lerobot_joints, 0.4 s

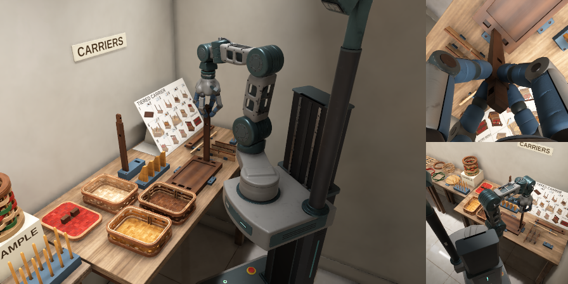R joints 110 -35 -14 117 -1 77 -21, 73 -406 1070, 1 -1 -100, 60 -80 1, 24, tips 0 -21 156, 14 0 157, 0 22 157, -14 0 157. Torso joints 584. Base. Camera 631 763 1646, -39 -78 -49, -90 44 2
{"j1.pos": 109.9, "j2.pos": -34.7, "j3.pos": -14.4, "j4.pos": 117.0, "j5.pos": -1.2, "j6.pos": 76.9, "j7.pos": -21.0, "grip.pos": 15, "thumb_x.pos": 0.0, "thumb_y.pos": -21.1, "thumb_z.pos": 155.7, "index_x.pos": 13.6, "index_y.pos": 0.0, "index_z.pos": 157.1, "middle_x.pos": 0.0, "middle_y.pos": 22.3, "middle_z.pos": 156.9, "ring_x.pos": -13.9, "ring_y.pos": 0.0, "ring_z.pos": 157.1, "t1.pos": 583.7, "forward.pos": 0.0, "left.pos": 0.0, "turn_left.pos": 0.0}

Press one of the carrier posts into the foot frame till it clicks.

{"j1.pos": 108.9, "j2.pos": -33.3, "j3.pos": -14.7, "j4.pos": 110.9, "j5.pos": -2.3, "j6.pos": 83.5, "j7.pos": -20.5, "grip.pos": 28, "thumb_x.pos": 0.0, "thumb_y.pos": -32.9, "thumb_z.pos": 156.7, "index_x.pos": 31.1, "index_y.pos": 0.0, "index_z.pos": 157.2, "middle_x.pos": 0.0, "middle_y.pos": 30.0, "middle_z.pos": 156.8, "ring_x.pos": -31.1, "ring_y.pos": 0.0, "ring_z.pos": 157.1, "t1.pos": 583.9, "forward.pos": 0.0, "left.pos": 0.0, "turn_left.pos": 0.0}
